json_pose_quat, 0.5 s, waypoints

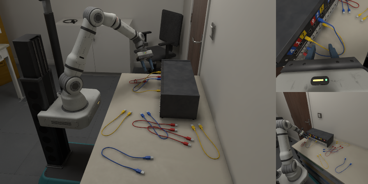R 495 269 131, 39 -52 -76, -80 -60 0, 44. Base. Camera 629 -1067 745, -13 85 -51, 99 15 -1
{"arm": {"position": [0.495, 0.269, 0.131], "rotation": [0.156, 0.837, -0.421, 0.312], "gripper": 0.044}, "base": [0.000, 0.000, 0.000]}

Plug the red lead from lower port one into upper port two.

{"arm": {"position": [0.479, 0.342, 0.081], "rotation": [0.264, 0.648, -0.665, 0.261]}}
